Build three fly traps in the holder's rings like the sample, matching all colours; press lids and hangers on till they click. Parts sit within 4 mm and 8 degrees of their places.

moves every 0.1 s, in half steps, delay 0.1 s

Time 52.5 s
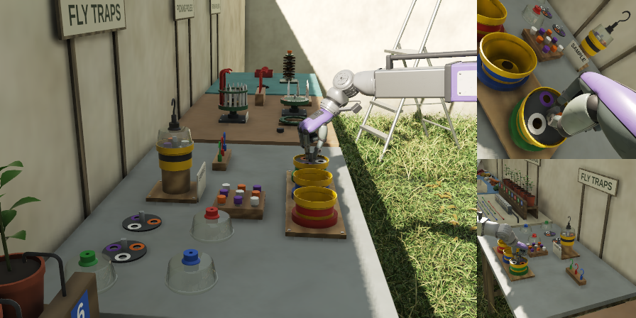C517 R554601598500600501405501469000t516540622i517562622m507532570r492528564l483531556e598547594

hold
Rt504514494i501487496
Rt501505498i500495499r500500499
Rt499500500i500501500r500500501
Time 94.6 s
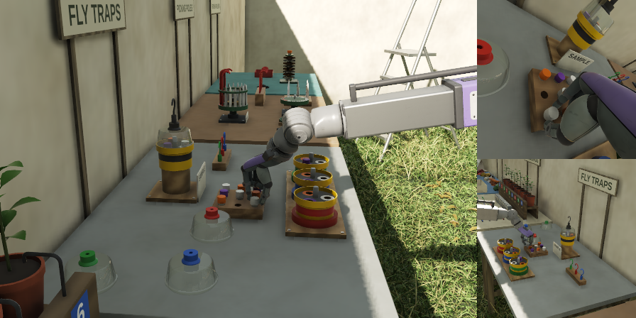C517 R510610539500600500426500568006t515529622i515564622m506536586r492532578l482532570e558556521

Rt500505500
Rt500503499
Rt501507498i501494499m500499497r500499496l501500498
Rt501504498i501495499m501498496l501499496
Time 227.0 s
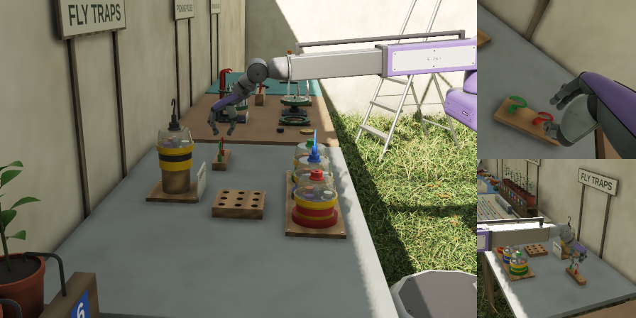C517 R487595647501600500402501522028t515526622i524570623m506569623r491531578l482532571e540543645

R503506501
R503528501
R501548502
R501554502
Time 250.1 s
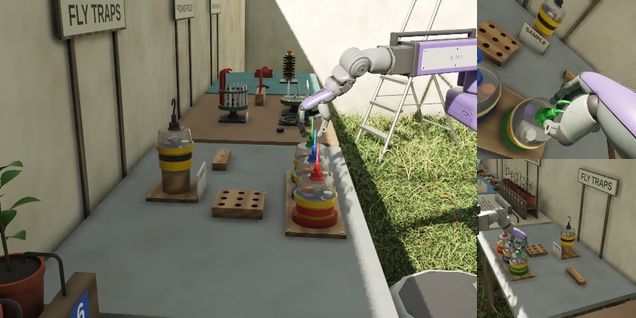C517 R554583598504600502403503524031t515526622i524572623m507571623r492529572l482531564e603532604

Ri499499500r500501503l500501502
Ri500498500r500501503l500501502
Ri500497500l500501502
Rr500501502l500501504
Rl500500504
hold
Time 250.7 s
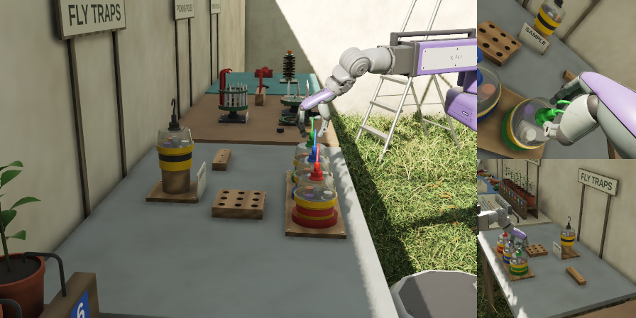C517 R554583598504600502403503524030t515525622i524569623m507570623r492531578l482532570e603532604

R503498501t500497500i500504500m499503500
R504498501t500493500i500508500m499507500
R504500501t500490500i500510500m500510500
R506500500499500503500t500489500i500511500m500511500
R506502500t500488500i500511500m500511500
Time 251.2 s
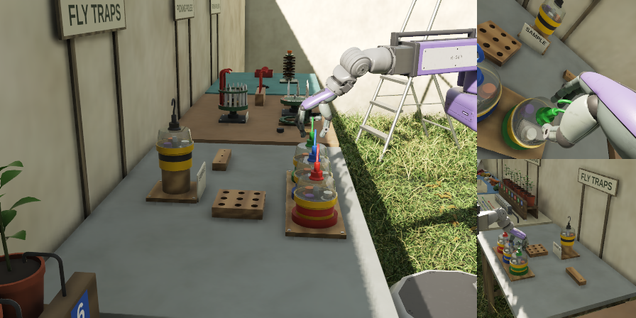C517 R554584598504600502403503524045t515518622i524578623m506578623r492531578l482532570e604532604

R508502499t500488500i500511500m500511500
R508502499
R508502499499500503500
R509504501
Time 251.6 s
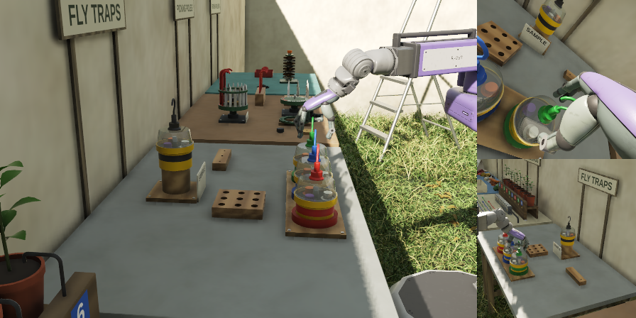C517 R555584597502600502403502524070t515505622i524590623m506590623r492531578l482532570e605533604

R509506501499500503500
R508506499499500503500
R506508500
R504510501
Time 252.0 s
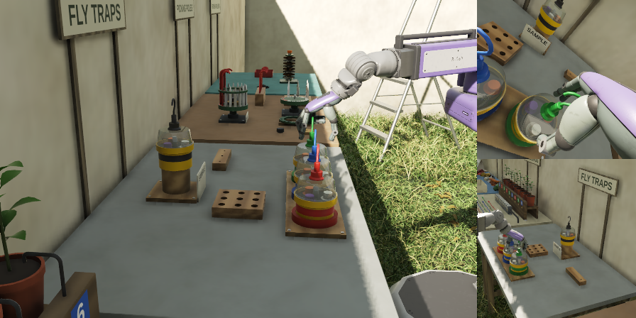C517 R557586597501600501403500524071t515504622i524591623m506591623r492531578l482532570e607535604

R504510501498502501500
R503512501
R503514503
R501516504
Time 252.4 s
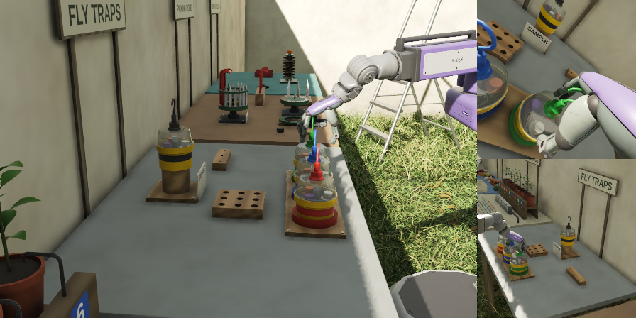C517 R557588597500600500403500525071t515504622i524591623m506591623r492531578l482532570e608537604

R501516502
R501520502
R501524502
R501526502499500498500
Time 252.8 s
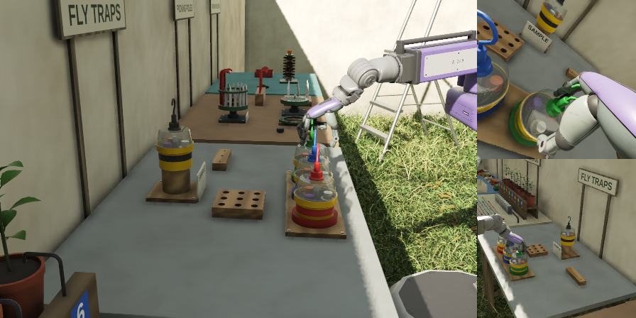C517 R557590597499600501403499525071t515504622i524591623m506591623r492531578l482532570e608538604

hold
R501514502
R499498503
R499492503
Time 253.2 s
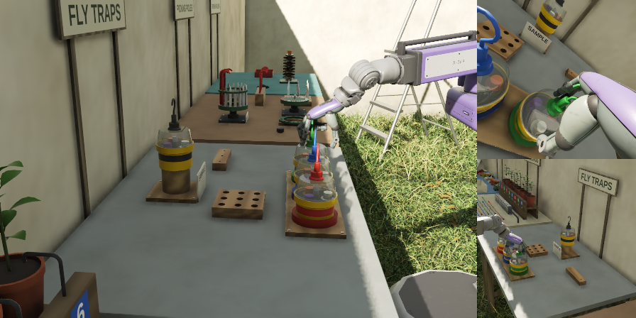C517 R558590597498600501403498525072t515504622i524591623m506591623r492531578l482532570e609538604

R499492503
hold
hold
hold
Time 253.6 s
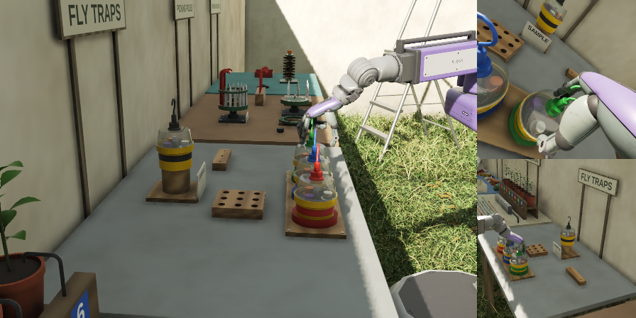C517 R557589597500600501403500525072t515504622i524591623m506591623r492531578l482532570e608537604

R503480501
R501460502
R501434502
R501414502
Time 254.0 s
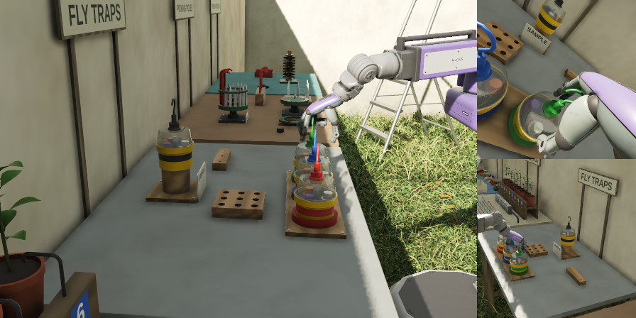C517 R557584597500600500403500525072t515504622i524591623m506591623r492531578l482532570e608531604

R501396504
R503388501
R506394492
R514406478
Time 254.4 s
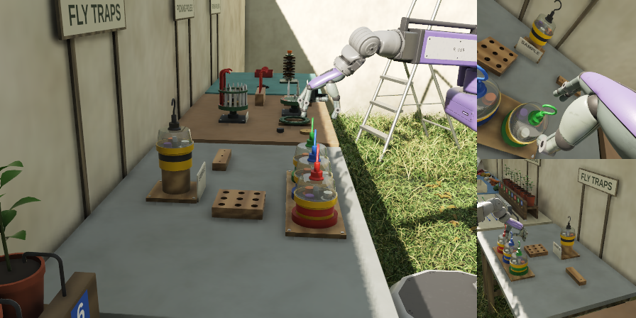C517 R557563597500600500403500525072t515504622i524591623m506591623r492531578l482532570e608514604

R526430459
R535452448
R532474451
R525488462497500499500
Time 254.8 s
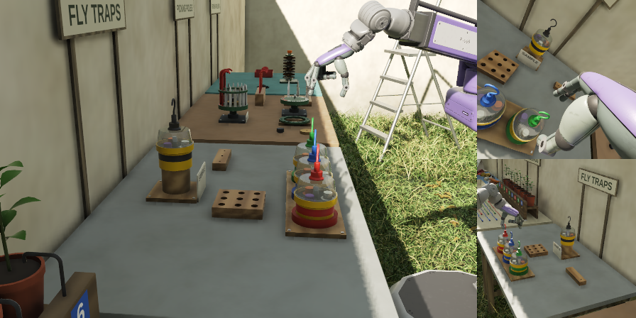C517 R563550588500600501403500525072t515504622i524591623m506591623r492531578l482532570e613506596

R513494481
hold
hold
R501500502
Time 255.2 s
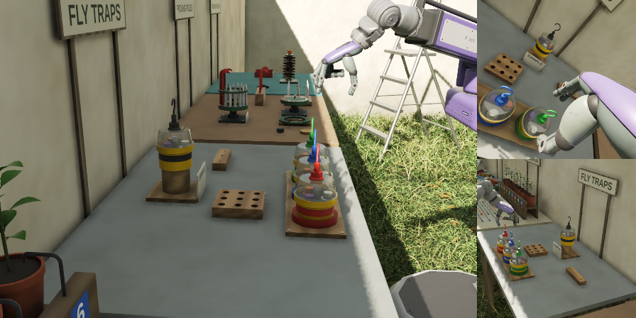C517 R565550584500600500403500525072t515504622i524591623m506591623r492531578l482532570e614505594

hold
hold
hold
hold
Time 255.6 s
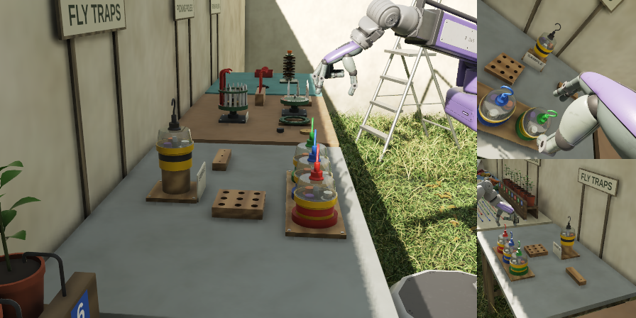C517 R565550584500600499403500525072t515504622i524591623m506591623r492531578l482532570e614505594

hold
hold
hold
hold
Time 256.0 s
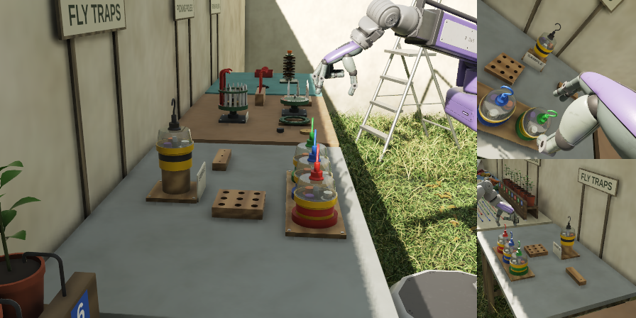C517 R565550584500600499403501525072t515504622i524591623m506591623r492531578l482532570e614505594

done
